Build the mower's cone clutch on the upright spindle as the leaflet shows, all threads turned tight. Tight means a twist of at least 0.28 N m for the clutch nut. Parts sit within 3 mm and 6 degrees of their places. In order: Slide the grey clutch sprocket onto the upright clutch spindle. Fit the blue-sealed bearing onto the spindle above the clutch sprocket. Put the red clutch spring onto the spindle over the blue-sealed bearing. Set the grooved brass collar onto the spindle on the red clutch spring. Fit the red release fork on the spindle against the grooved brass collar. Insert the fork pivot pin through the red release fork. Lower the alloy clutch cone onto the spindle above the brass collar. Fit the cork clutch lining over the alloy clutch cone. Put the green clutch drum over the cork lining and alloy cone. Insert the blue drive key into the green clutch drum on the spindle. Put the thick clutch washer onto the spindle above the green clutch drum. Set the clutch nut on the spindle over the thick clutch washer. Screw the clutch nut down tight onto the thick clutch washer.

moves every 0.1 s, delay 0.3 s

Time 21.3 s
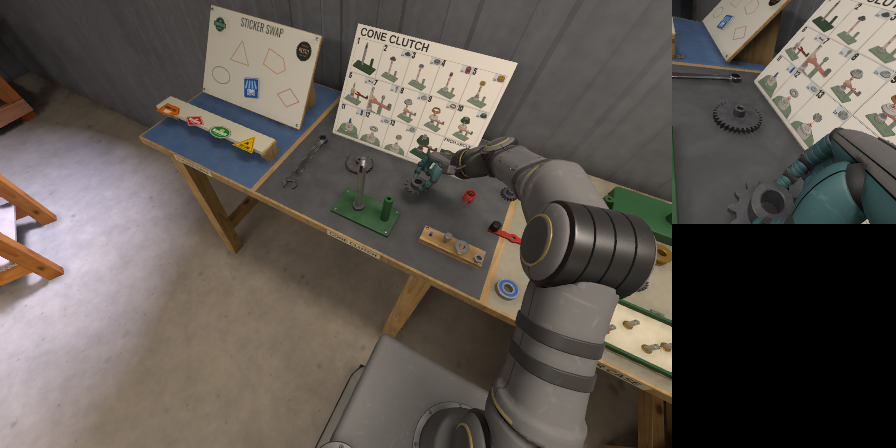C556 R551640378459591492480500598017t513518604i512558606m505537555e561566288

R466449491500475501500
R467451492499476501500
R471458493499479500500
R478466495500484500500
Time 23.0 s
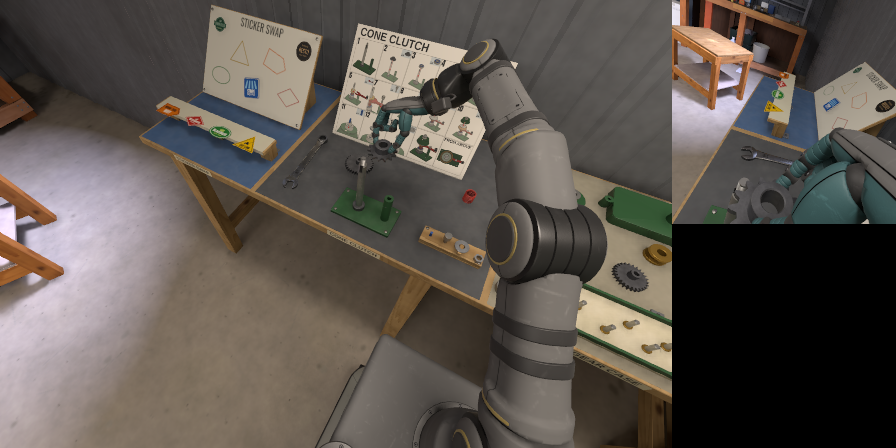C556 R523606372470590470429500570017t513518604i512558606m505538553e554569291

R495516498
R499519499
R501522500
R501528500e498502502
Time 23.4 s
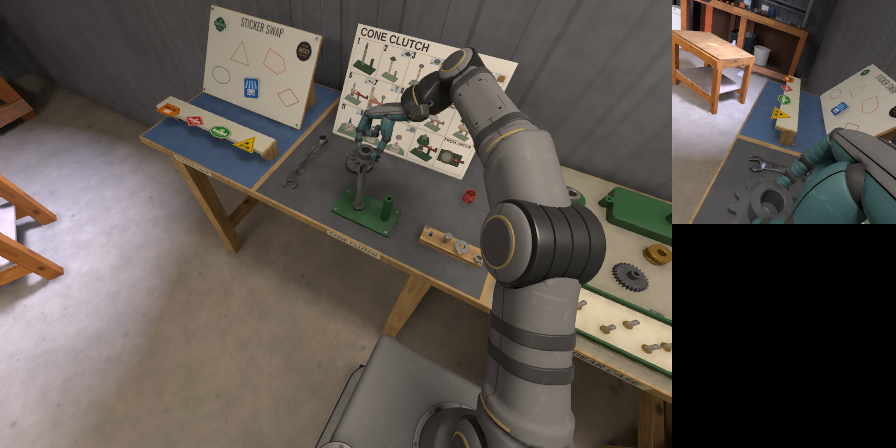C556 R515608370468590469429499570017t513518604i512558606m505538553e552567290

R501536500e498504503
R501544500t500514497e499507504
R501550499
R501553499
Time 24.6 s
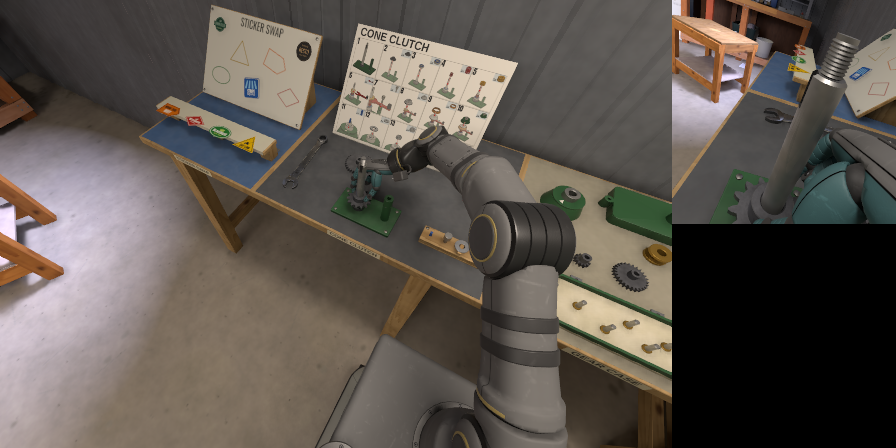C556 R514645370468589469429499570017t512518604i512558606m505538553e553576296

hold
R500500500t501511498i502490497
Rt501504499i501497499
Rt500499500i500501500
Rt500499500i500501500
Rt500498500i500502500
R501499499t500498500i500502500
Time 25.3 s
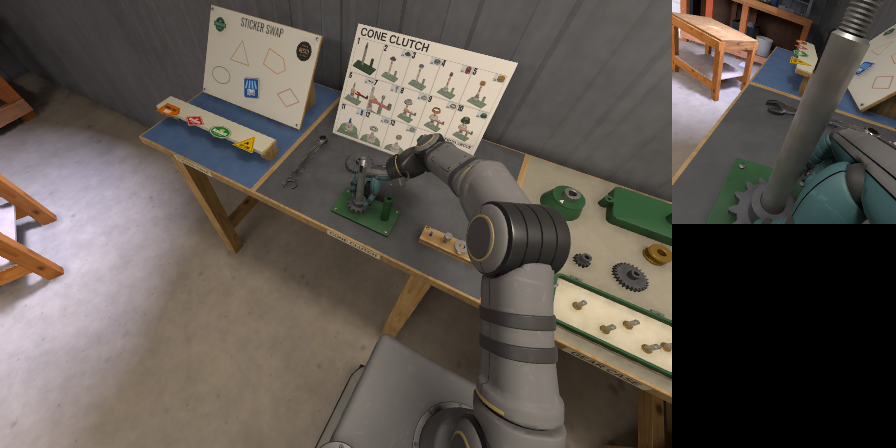C556 R514649370468590469429499570018t512517604i513558605m505538553e553577297

Rt500495500i500507500m500500501
Rt500490500i500511500m500499505
Rt501486500i500515500m500500505
Rt501490500m500500505
Rt501495500m500500505
hold
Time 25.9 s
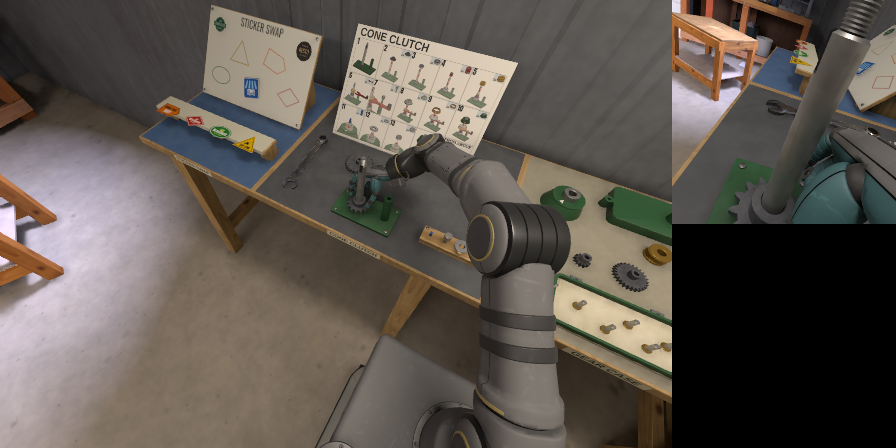C556 R514649370468590469429499570030t512509605i512568606m505537555e553577297

Rm500499503
Rm500500502
R501498500
R502492501500501500500
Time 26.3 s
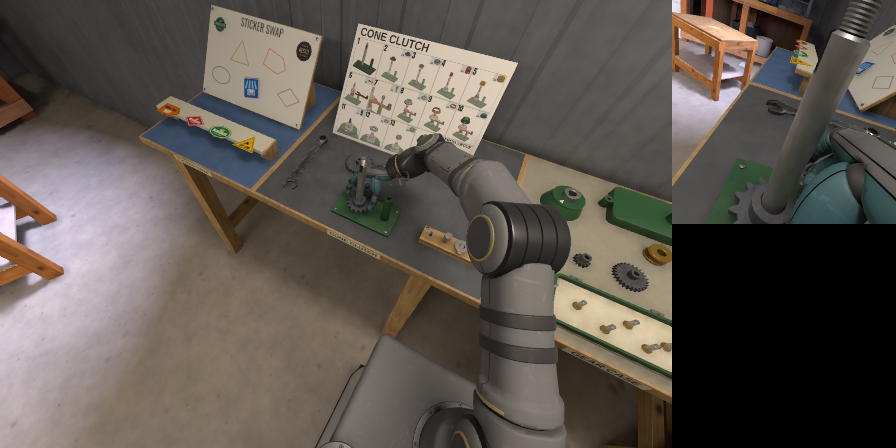C556 R514649370468590469429499570042t513502605i512576605m505536561e553577297

R503483503
R505470506500503500500
R508459507501504500500
R514456504501506500500
R522459497501507500500
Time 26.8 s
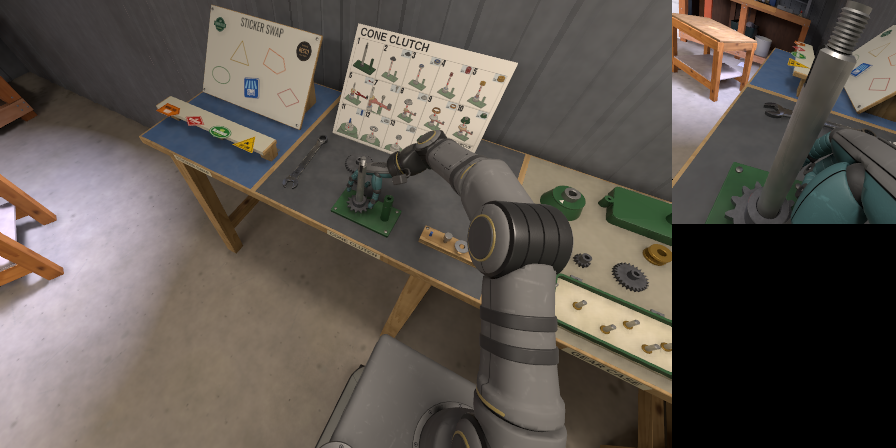C556 R515646371468590469429499571042t513502605i512576605m505537562e553576296

R534468487500508500500
R545476477500508500500
R553485468500508500500e513469469
R558493463500507500500
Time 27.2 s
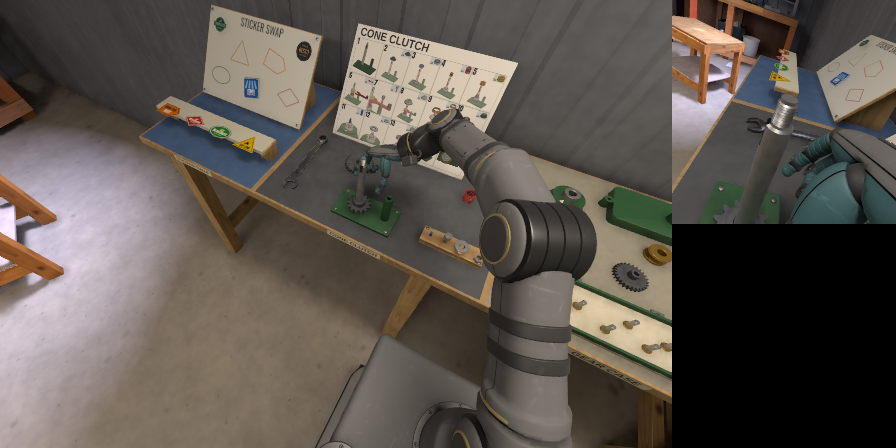C556 R519633372466590472434499575042t513502605i512576605m505537562e554571293

R559500459499507500500
R560504458499506500500
R559507457499506499500
R559508457500506499500
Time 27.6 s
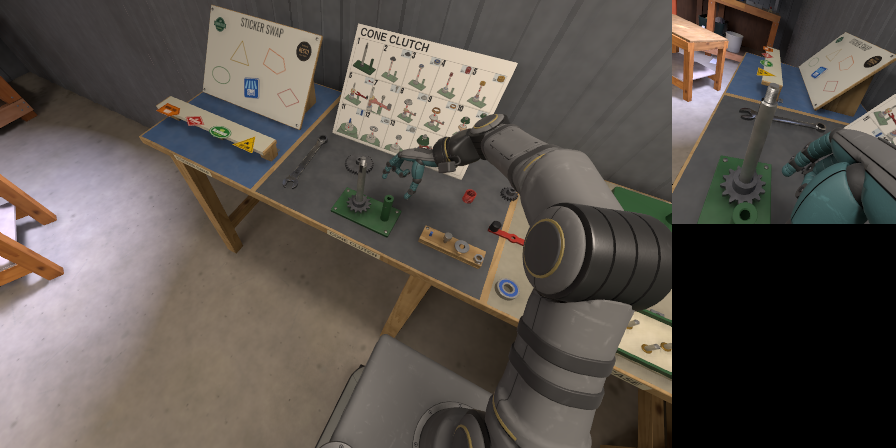C556 R536629362464590476441498581042t513502605i512576605m505537562e558561283

R558510457500505499500
R558511457499505500500
R558513457499504500500
R557514457499504500500
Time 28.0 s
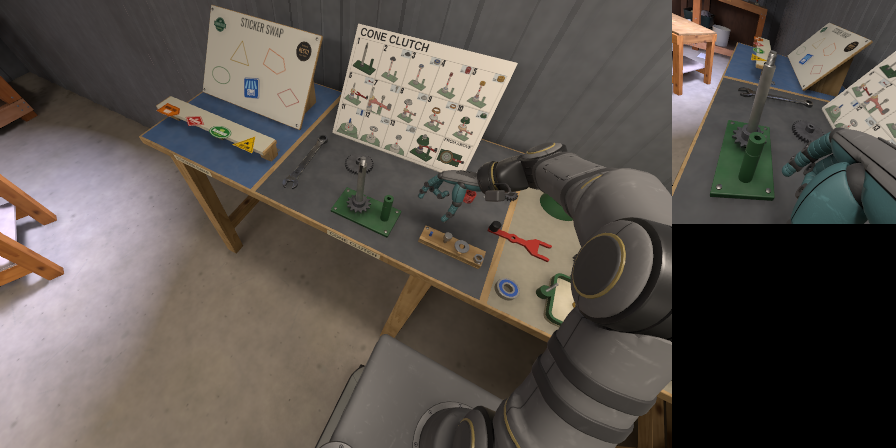C556 R555631349463590478447499585042t513502605i512576605m505537562e563555274

R557516456500505500500
R556517456500507499500
R556518456500509499500
R554518457499510499500
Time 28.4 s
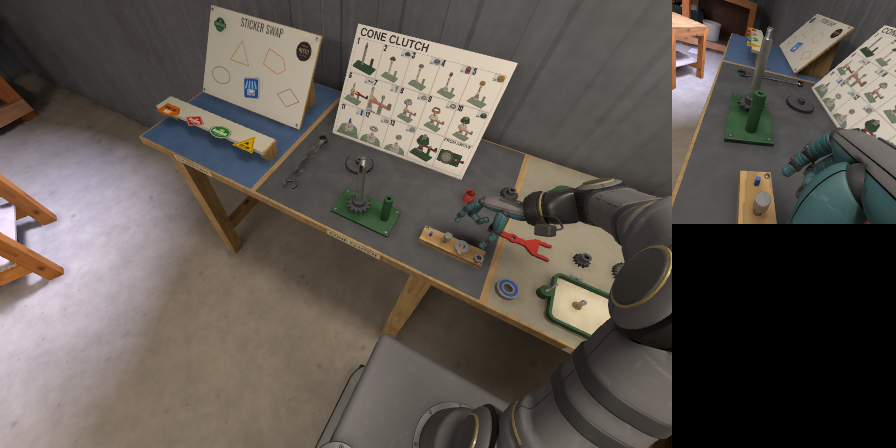C556 R574635335462590480452499588042t513502605i512576605m505537562e567553269

R548518460499512500500
R540517466500512500500
R528514475500511500500e508503497
R517511484500509499500
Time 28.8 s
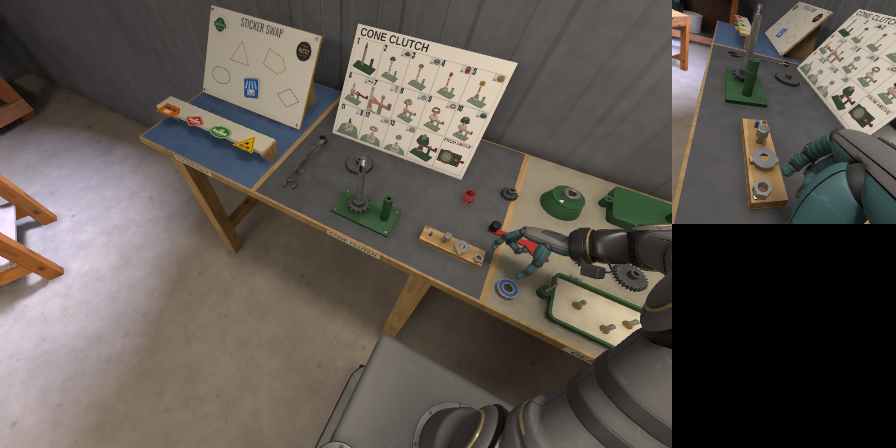C557 R594639320460590484461499592042t513502605i512576605m505537562e575552265

R508507492499506499500
R503503497
hold
hold
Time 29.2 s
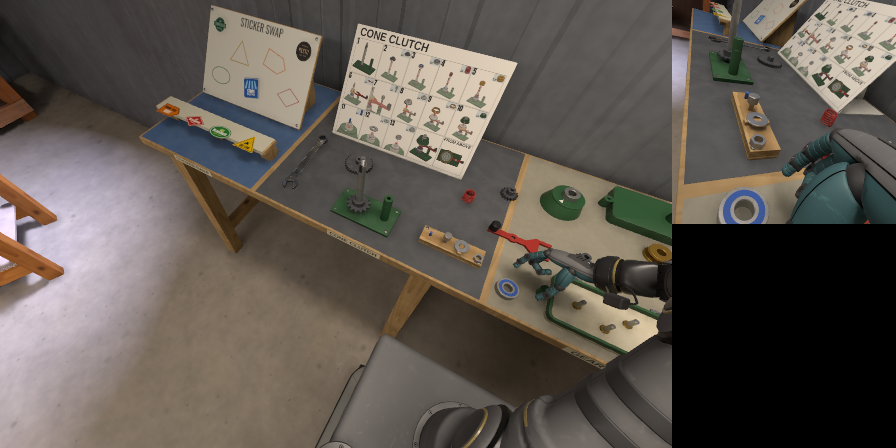C556 R600645313459590489472499596042t513502605i512576605m505537562e577555264

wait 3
R500500501
hold
hold
R495508502
R491516504
R487522504
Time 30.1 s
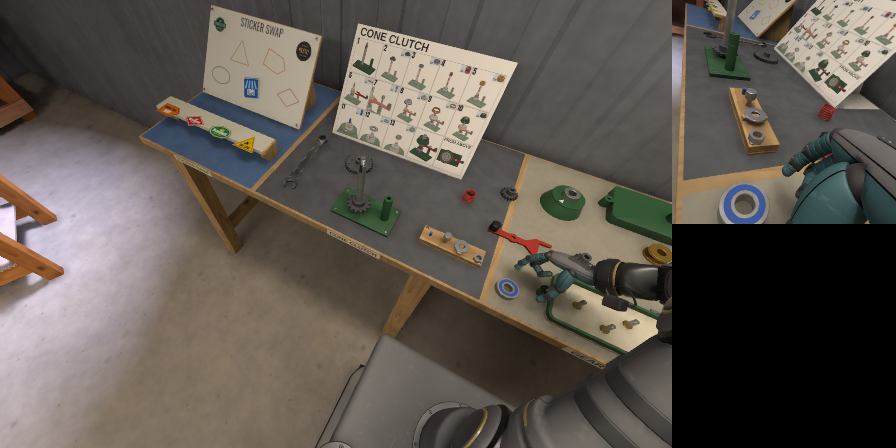C557 R603644312459591489475500597042t513502605i512576605m505537562e578553263

R487523503
R488521500
R490517499
R493511499
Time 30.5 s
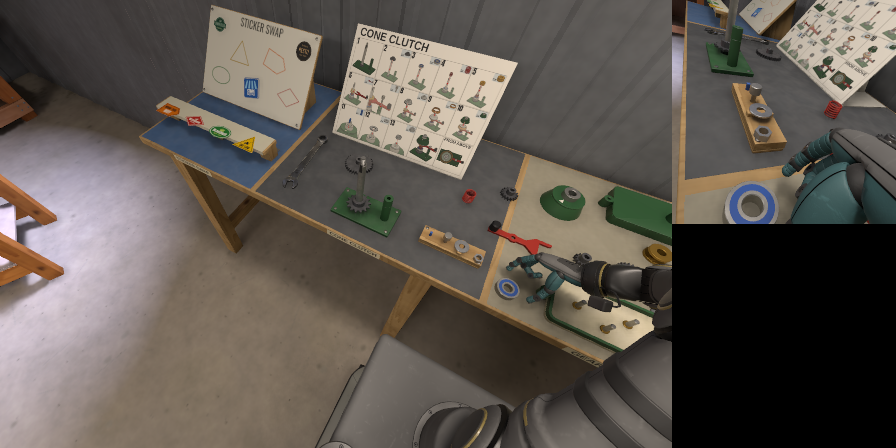C556 R598651314459590489474500597042t513502605i512576605m505537562e577556266

R497506499
hold
hold
hold
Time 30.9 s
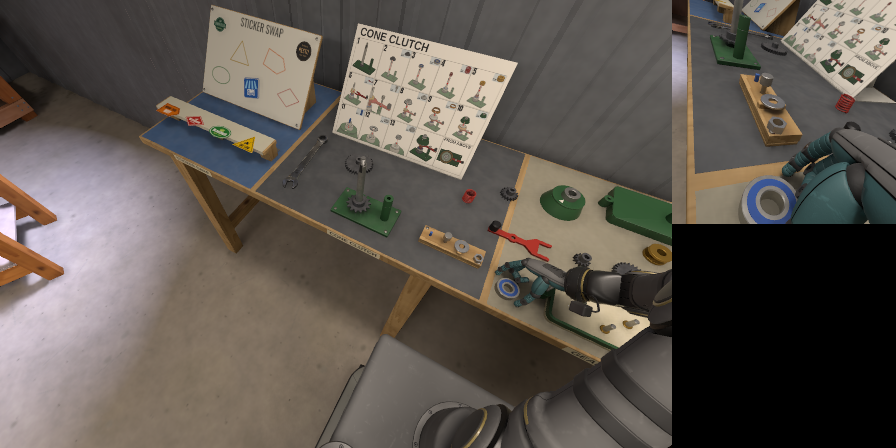C556 R595656314459590489474500597042t513502605i512576605m505537562e578557267

Rt500502500i501498500
Rt500504500i501496500
Ri500496500
Rt500504500i500496500
Rt500503500i500496500
Rt500503500i500496500
Rt500503500i500496500
Rt500503500i500495500
Rt500504500i500495500
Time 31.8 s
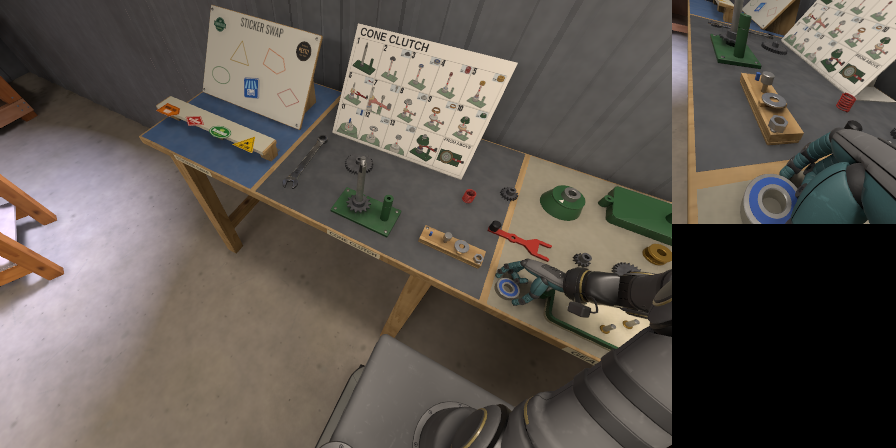C556 R595657313459591489474500597033t513507605i513570605m505537562e578557267

Rt500504500i500495500
Rt500503500i500497500
Rt500508499i500492499m500500498
Rt501514499i501487498m500500497
hold
Rt501515498i502485497m500500497
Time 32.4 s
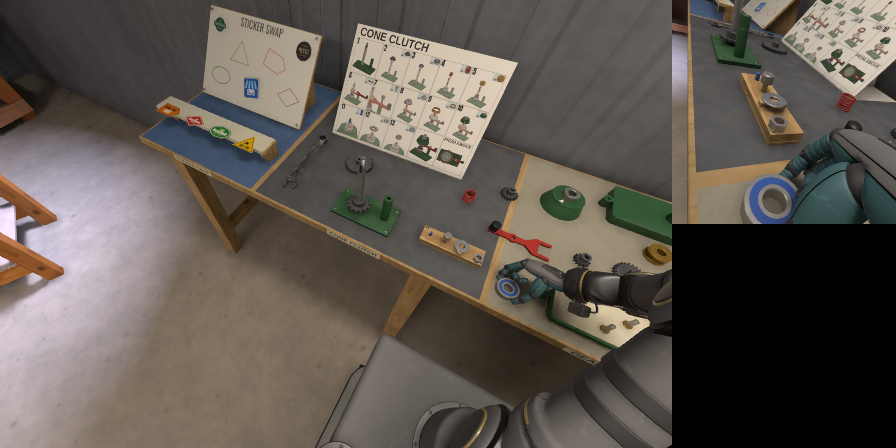C556 R595657313459591489474500597030t513509605i513566606m505537562e578557267

R500498500m500500497
R500496501
R499489502501501500500m500500497
R496481504501502500500
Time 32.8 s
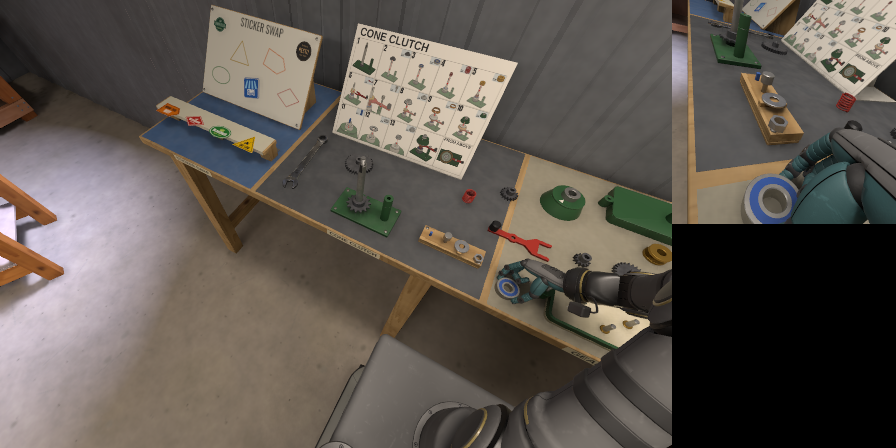C556 R595657313459591489474500597028t513511605i513565605m505537559e578557267

R486471510500503500500
R475462518500505500500m500500498
R464458527500505500500
R457458532500506500500
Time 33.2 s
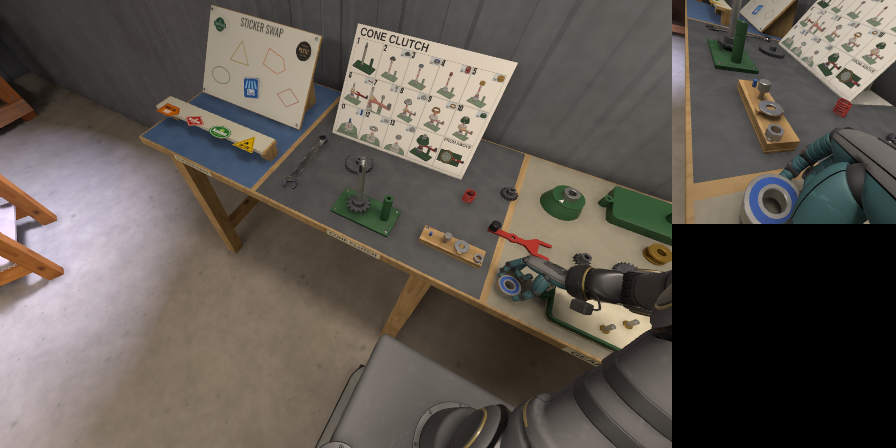C556 R594653314459591490475499597028t513510605i513565605m505537556e577556266

R453460535500505500500t501515498m500501498
R450463536500505501500
R448466537500505501500
R446469538500505501500
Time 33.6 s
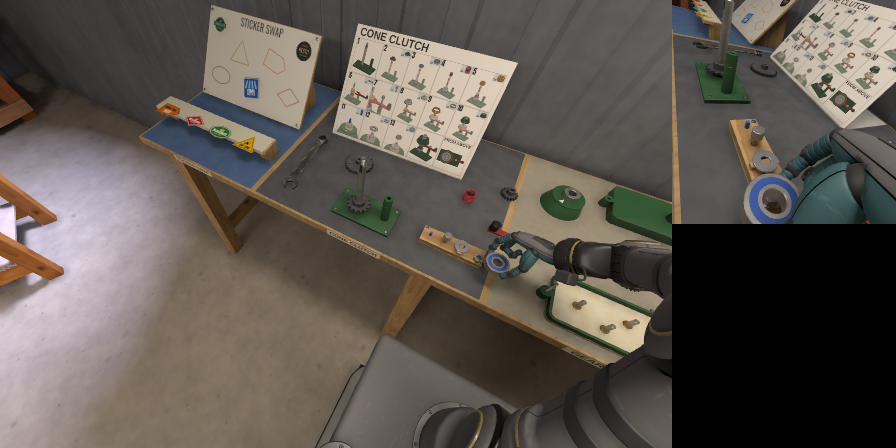C557 R585638322459591492482500598028t513510605i513565605m505537554e569548259

R445471538500505500500
R445472539501505500500
R445471538501505500500
R445470538501505501500
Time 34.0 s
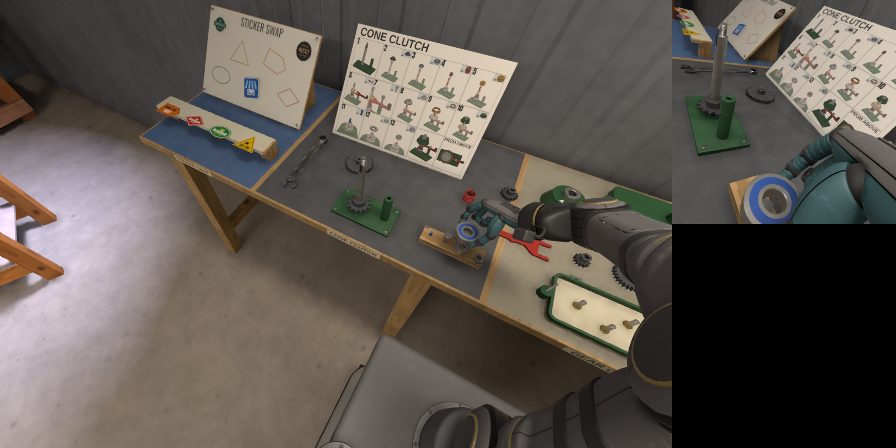C557 R568627334458591494487500599028t513510605i513565605m505538553e560545255

R445469537501505501500
R446469537501505501500
R448471535500506501500
R451473532500506501500
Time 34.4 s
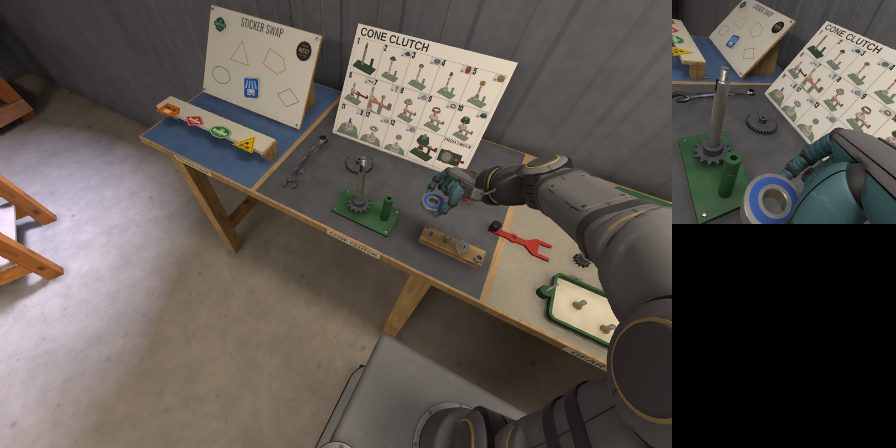C557 R550618347458591497492500600028t513510605i513565605m505538553e556544254

R460478525
R471483518501504500500
R483489511
hold
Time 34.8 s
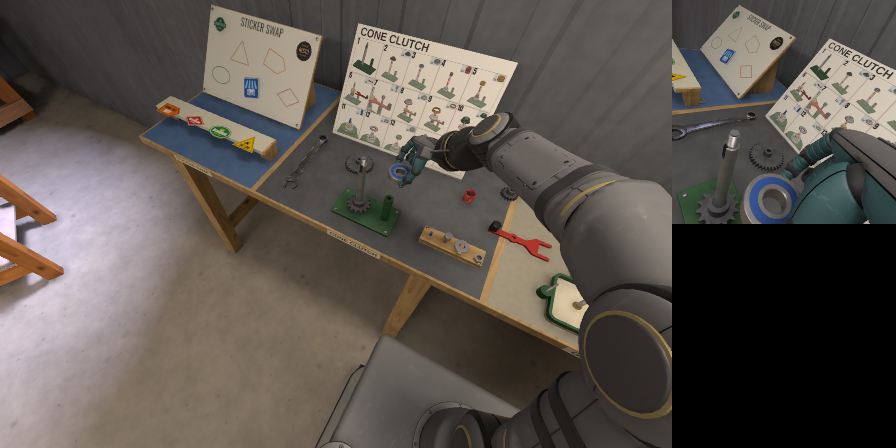C557 R533609358458591499498501600028t513510605i513565605m505538553e553544257

hold
R501499500500500501500
hold
hold
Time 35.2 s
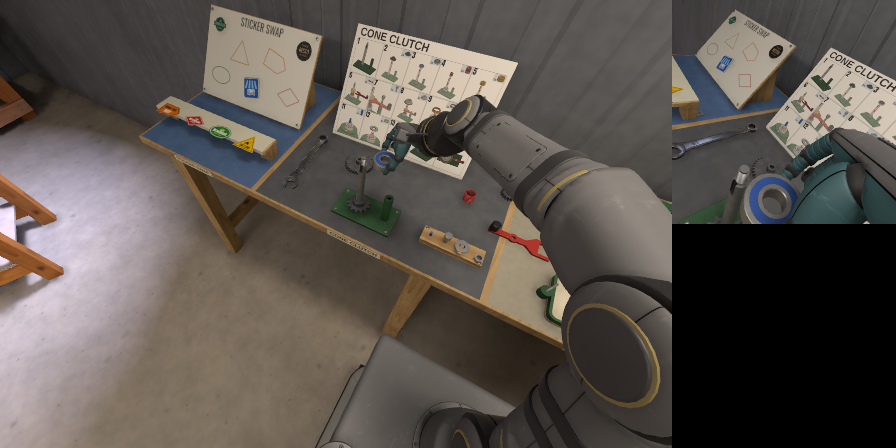C557 R527606362458591500501500600028t513510605i513565605m505538553e552545259

R501499500
R496499503
R488500509500500499500
R480501515
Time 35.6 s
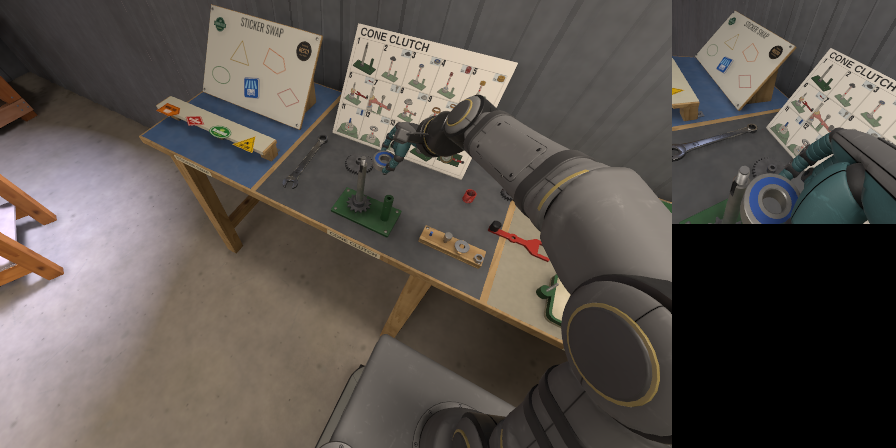C557 R527606362457590500501500600028t513510605i513565605m505538553e552545259

R476502519499500498500
R478504518
R484508513
R491513507
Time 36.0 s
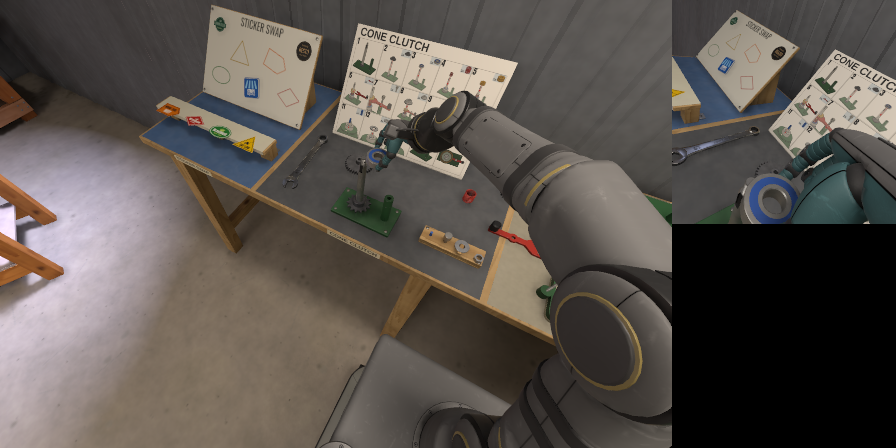C557 R522606365458591500501500600028t513510605i513565605m505538553e551546262

R496517503
R499520501
R500523500
R501530500
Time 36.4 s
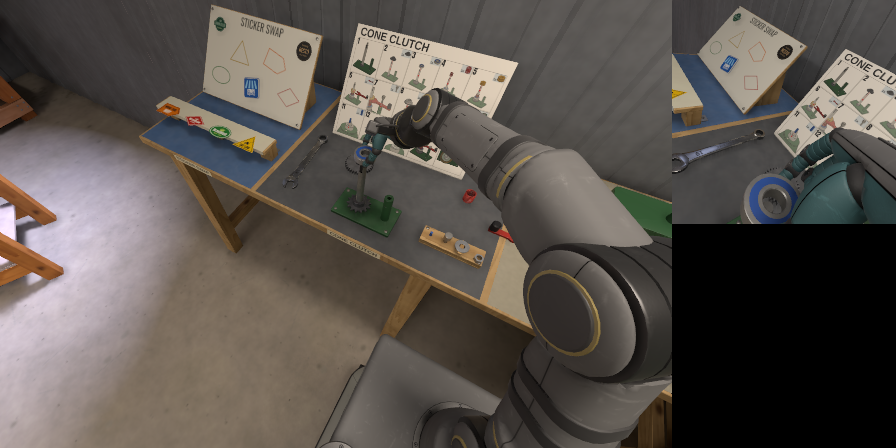C556 R515611370459591499500501600028t513510605i513565605m505538553e548550268

R502539500
R502547500
R501552499
R501551499
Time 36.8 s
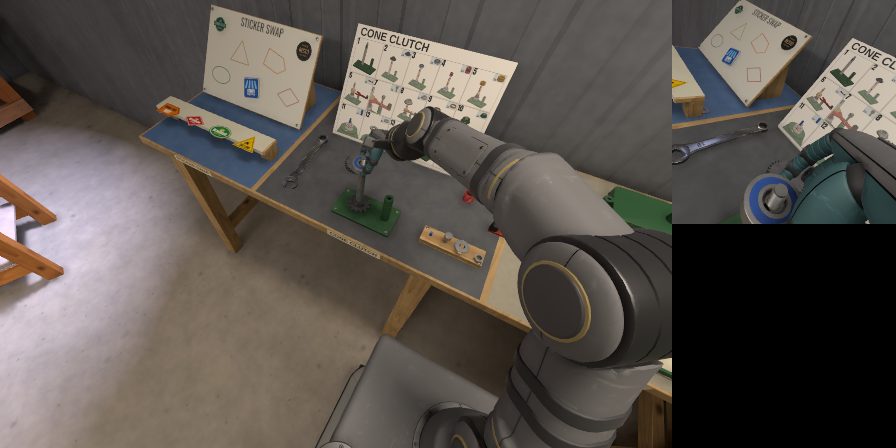C557 R517618369459591500501501600028t513510605i513565605m505538553e550549270

R501547499
R501539499
R501529499
R501518500
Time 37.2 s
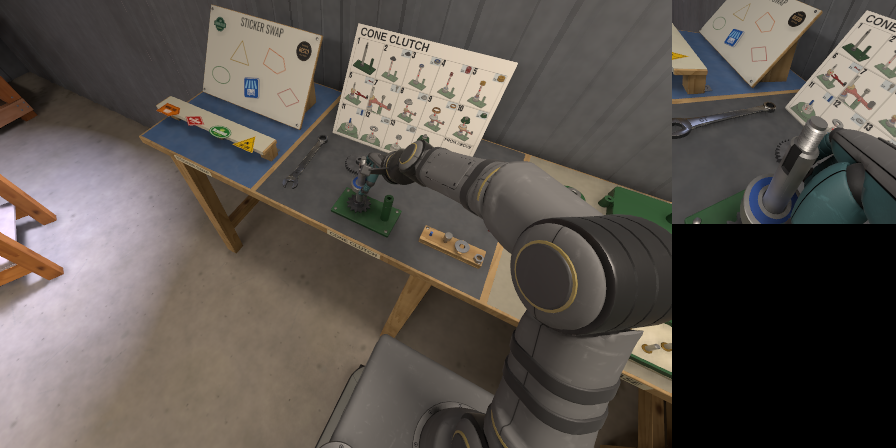C556 R514636370459591499500501600028t513510605i513565605m505538553e550555276

R501509500
hold
hold
hold
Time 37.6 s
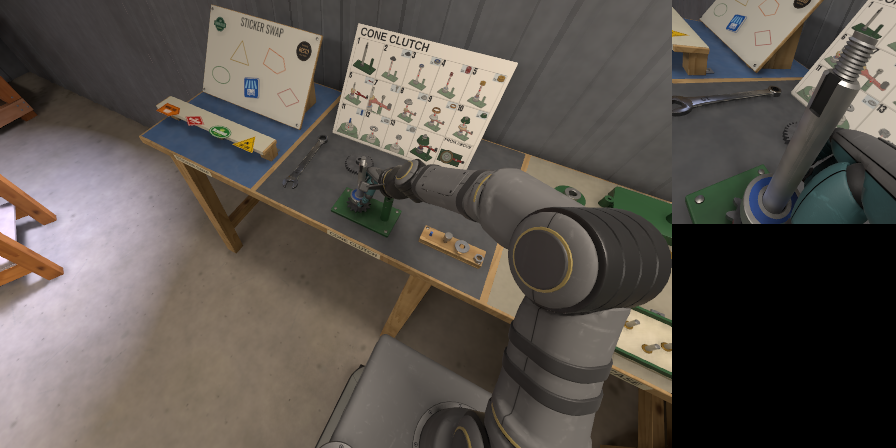C556 R515646370459591499500501600028t513510605i513565605m505538553e554559281

hold
hold
R502499499
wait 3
Rt501512499i501490499
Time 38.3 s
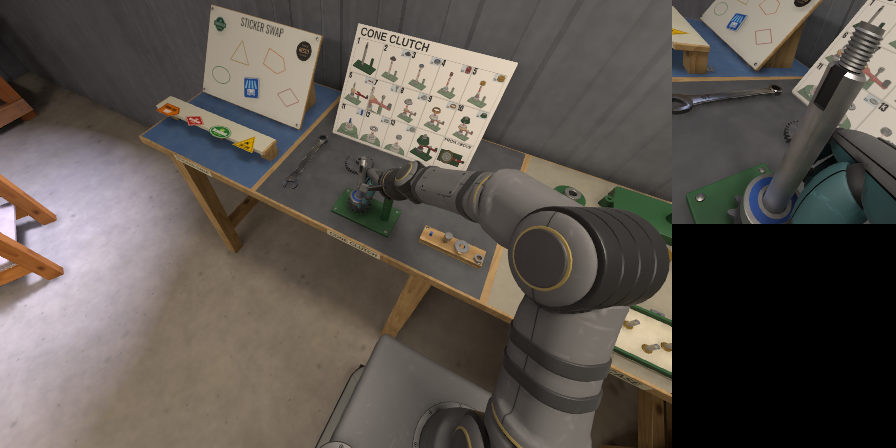C556 R515646370459591499500501600028t513510605i513565605m505538553e554559282

Rt500504500i500496500
Rt500499500i500501500
Rt500498500i500501500
Rt500498500i500502500
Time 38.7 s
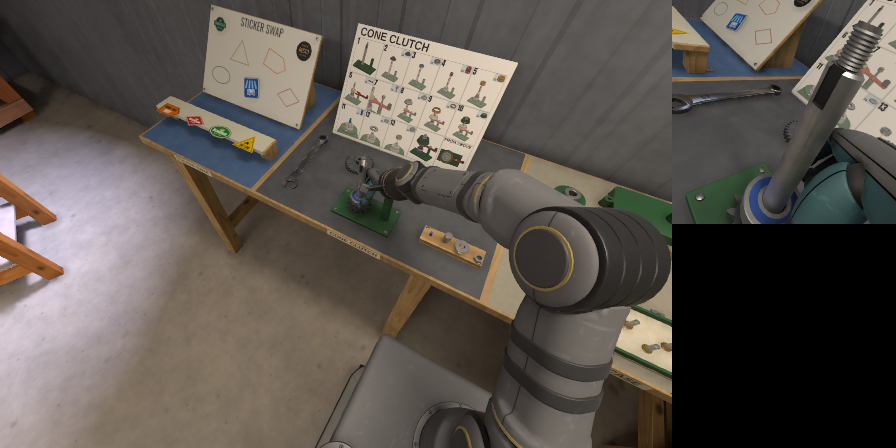C556 R515646370459591499500501600029t513510605i513565605m505538553e554559282

Rt500498500i500502500
Rt500495500i500507500m500500501
Ri500507500m500499505
Rt500497500
Rm500500505
Rm500500505
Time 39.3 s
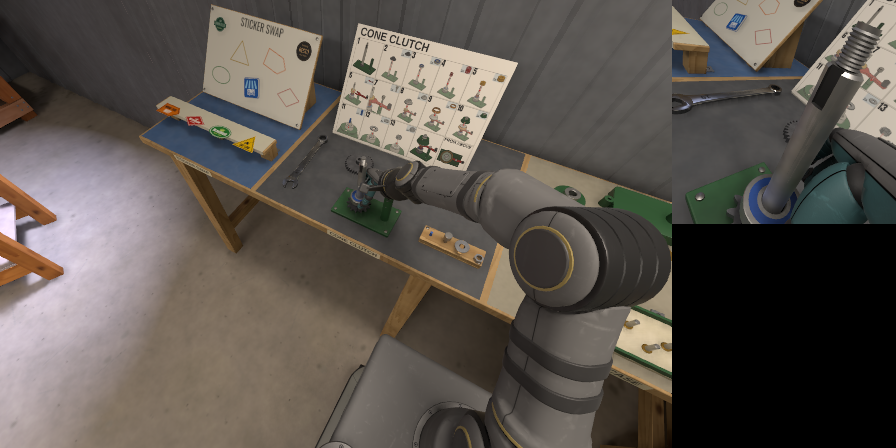C556 R515646370459591499500501600034t513507605i513569606m505538553e554559282

Rm500500505
R501498500
R503492500
R506483500
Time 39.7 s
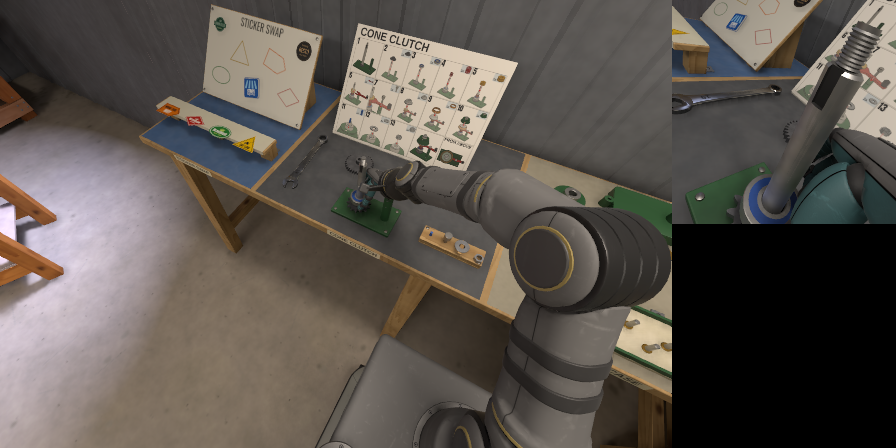C556 R515646370459591499500501600039t513504605i513574605m505537559e554559282

R516471501
R527463502
R544462504e508489484
R557467505e514493488
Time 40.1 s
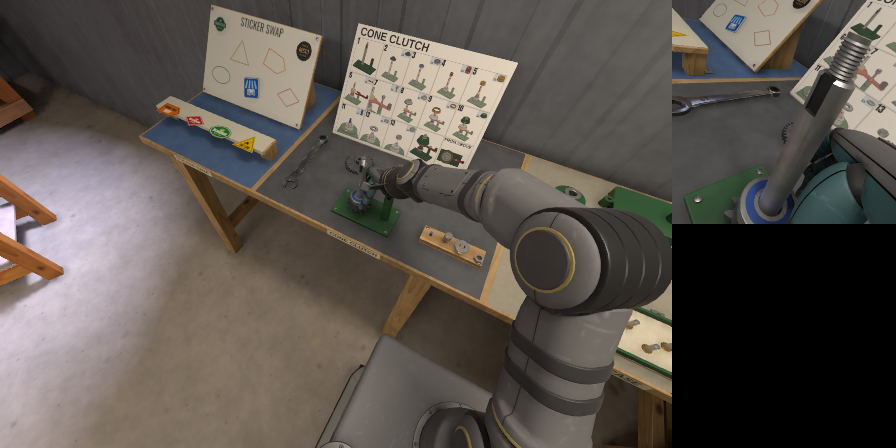C556 R515645370459591499500501600039t513503605i513574605m505537562e554558281

R567479505500499501500e520498493
R572490505
R575503504
R575510503
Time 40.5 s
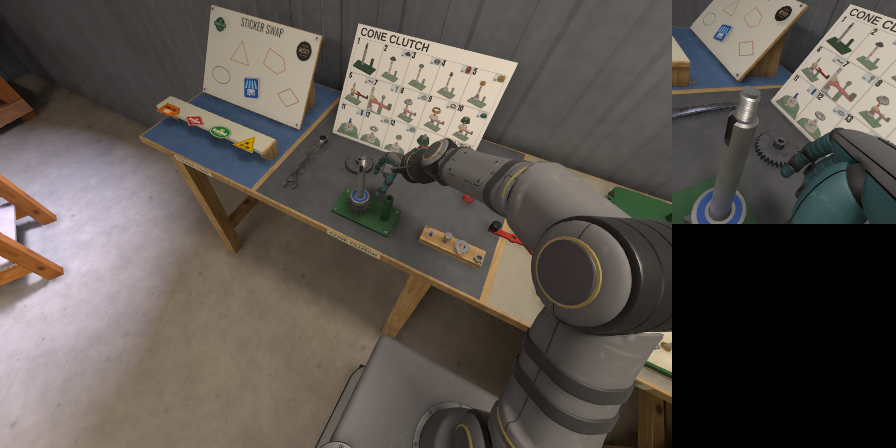C557 R529631370459591500501501600039t513503605i513574605m505537562e558553275

R575515503
R574516503
R574517503
R573518503501501500500
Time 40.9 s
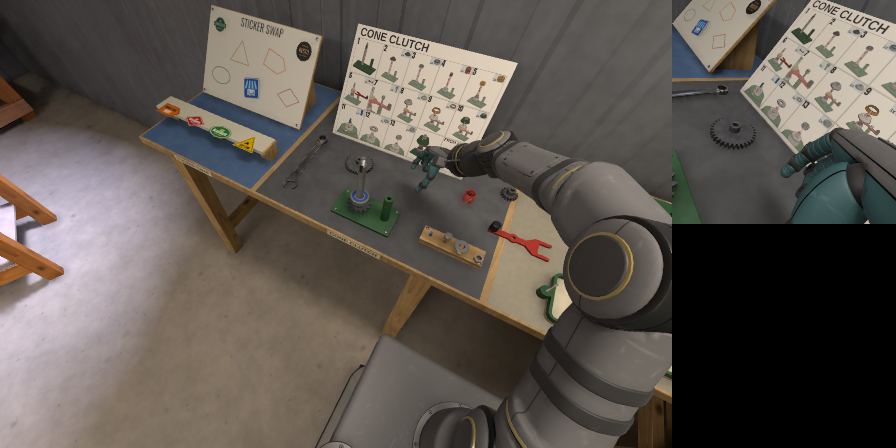C556 R550632373458591499500501600039t513503605i513574605m505537562e564557276

R571518502
R566517502
R554513501
R540510501
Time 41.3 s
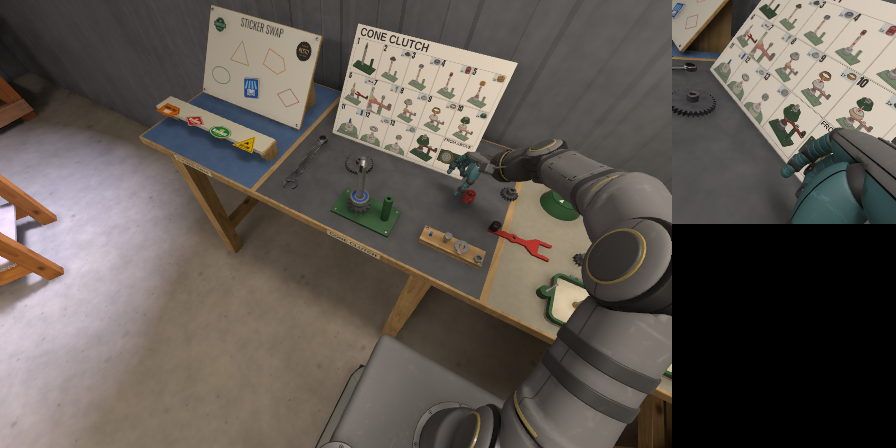C556 R574637374458591499500501600039t513503605i513574605m505537562e575564280

R523506501
hold
R504500500
hold
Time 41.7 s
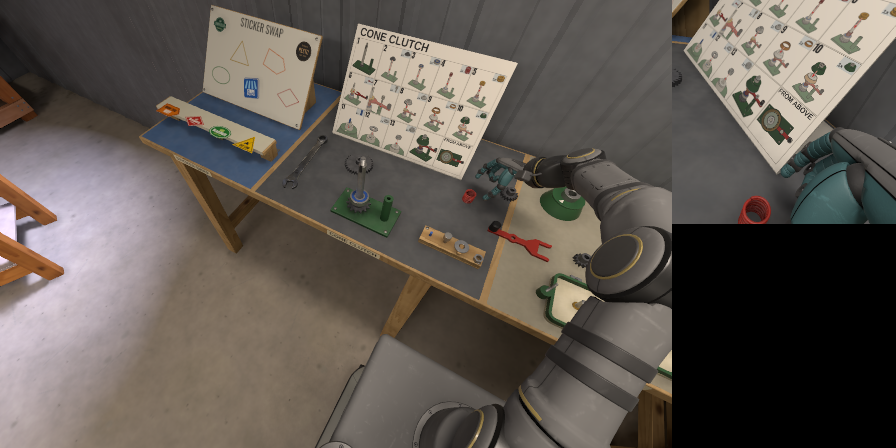C556 R593642375458591500500500600039t513503605i513574605m505537562e583573283

R501499499500500501500
R500500500
R500500500
hold
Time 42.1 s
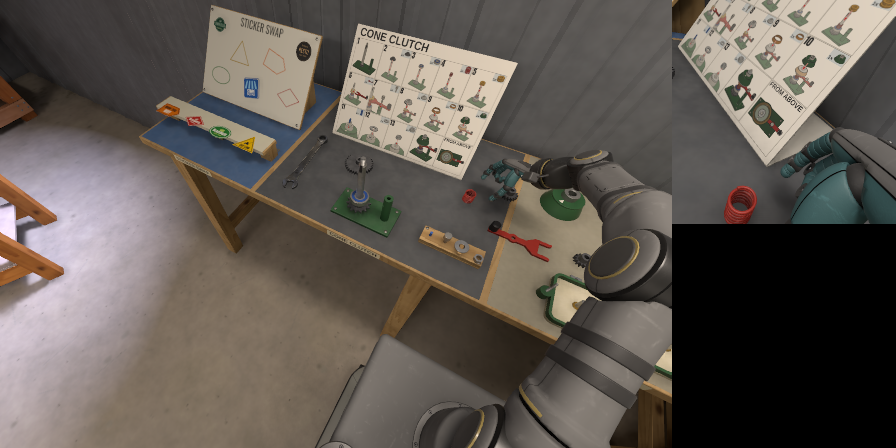C556 R595643375458591500500500600039t513503605i513574605m505537562e584575283

R497504501t500504500i500496500
R492511504
R488518507i500496500
R486522507t500503500i500496500
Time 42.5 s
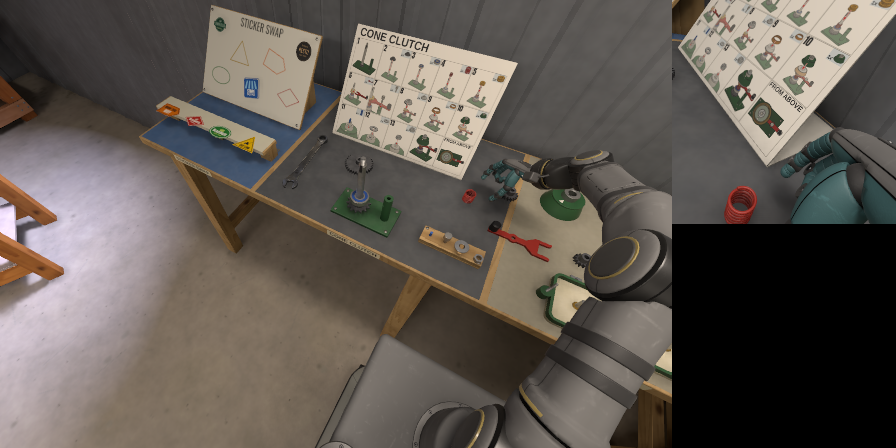C556 R595643375457591500500500600039t513503605i513574605m505537562e584575283

R486522505t500503500i500496500
R488520502t500503500
R491514501t500504500
R495508500t500502500i500497500
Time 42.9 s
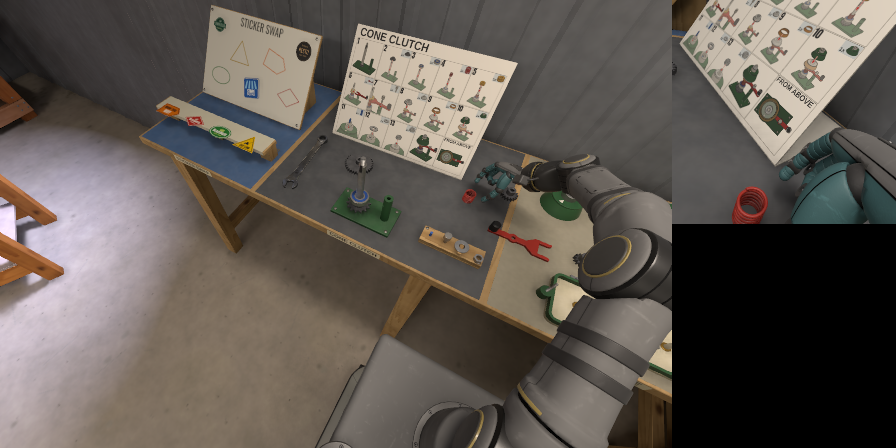C556 R592648377457590500500500600033t513507605i513570605m505537562e584577285

Rt500507499i500492499m500500499
Rt500501500i500498500m500499500
Ri500502500
Rm500500501
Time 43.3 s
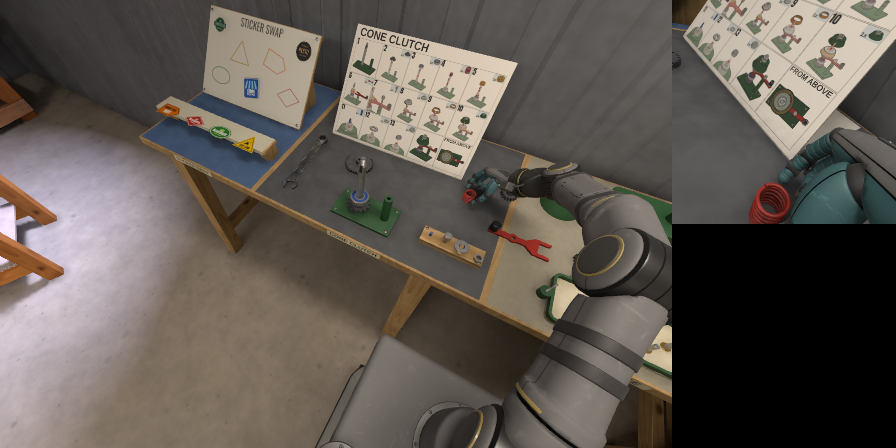C556 R589653377457590500500500600028t513511605i513567606m505537562e584578286

Rt500503500i500497500
Rt500505500
hold
Rt500505500i500495500
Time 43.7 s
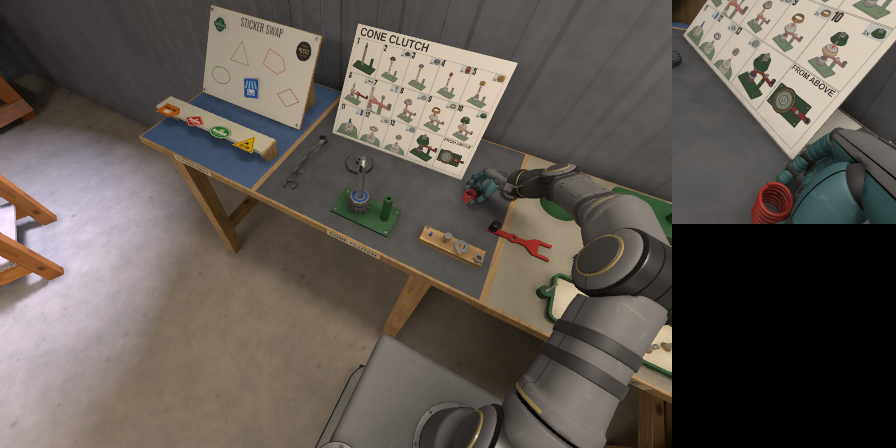C556 R589654377457590500500500600026t513512605i513565605m505536562e584578286

Rt500505500i500495500
Ri500495500
Rt500504500i500495500
Rt500501500i500498500
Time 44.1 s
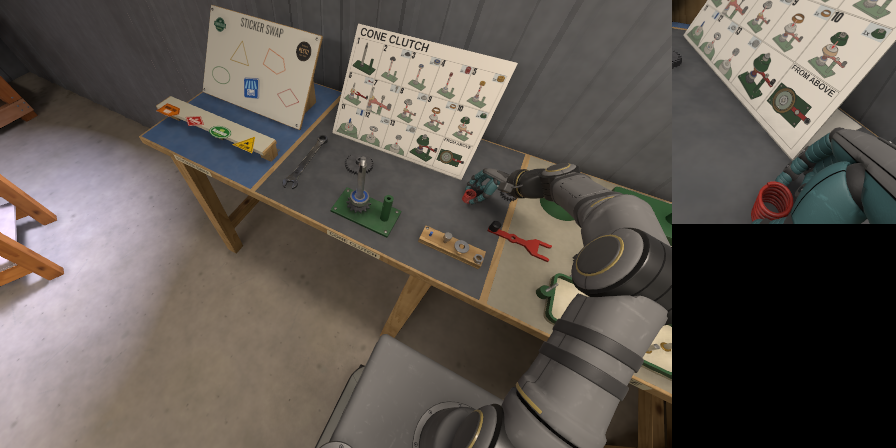C556 R589654377457591500500500600019t513517605i513561605m505537563e584578286

Rt500505499i500495499m500500498
Rt500506498i500494498m500500497
R500498500t500509498i501492498
R500492500m500500497
R498484499m500500497
R489473498i501492498
R479464498m500500497
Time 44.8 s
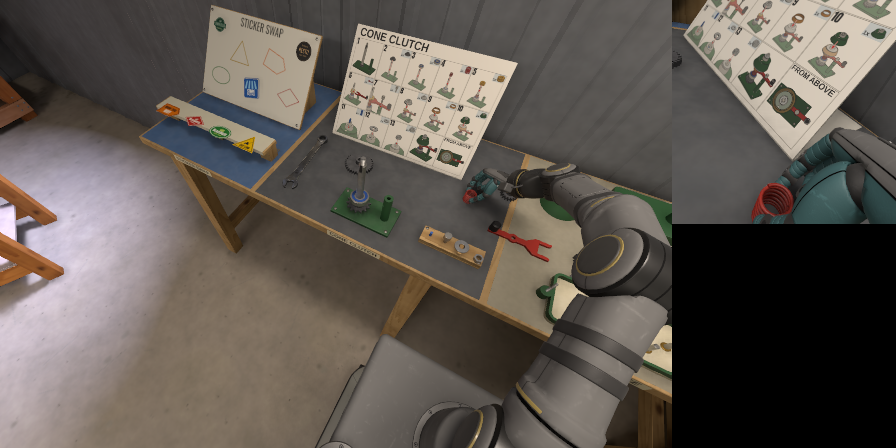C556 R589653377457590500500500600013t513520604i513556605m505537560e584578286

R467457497
R458454496m500500497
R452454495t501509498i501491498
R447456494t501510498i501490498m500500498
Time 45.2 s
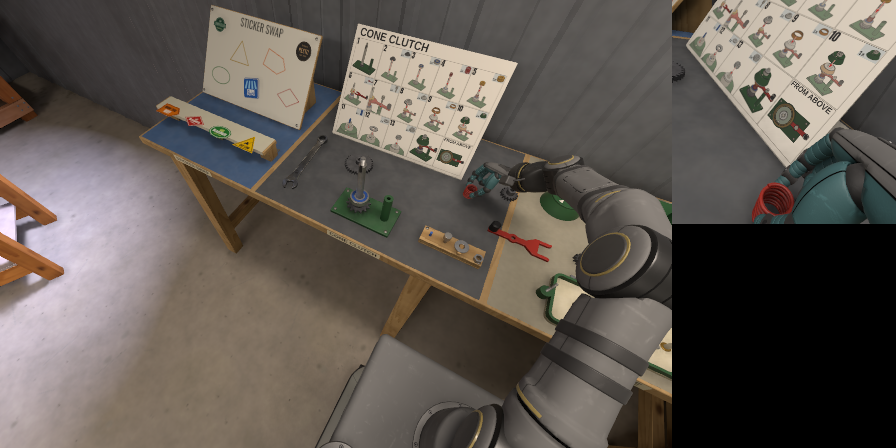C556 R586646377458591500500500600013t512521604i513556605m505537557e581574284

R445459494t501511497i501489497m500501498
R443461494t501512497
R442464494
R441465494i502489497
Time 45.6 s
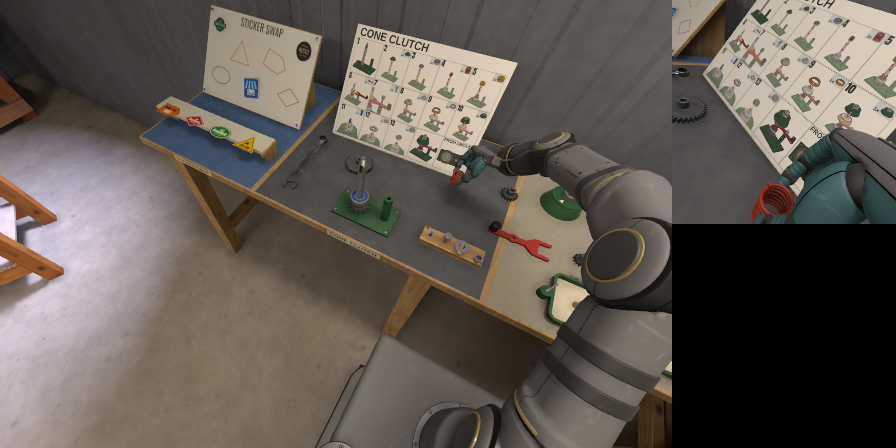C556 R571632376458591500500500600013t513521604i513556605m506537554e573563279

R441466493
R440466493
R440467493
R440469494
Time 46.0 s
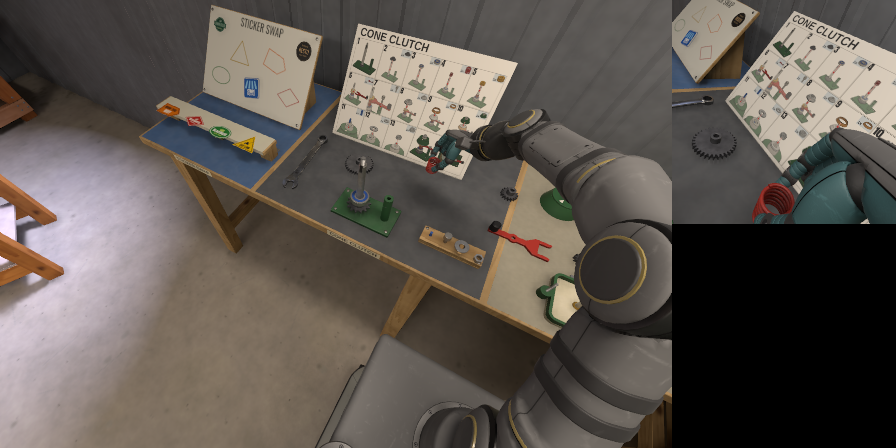C556 R552620374458591500500500600013t513521604i513556605m506538553e563555274

R442475494
R445481494
R455489495
R466494496
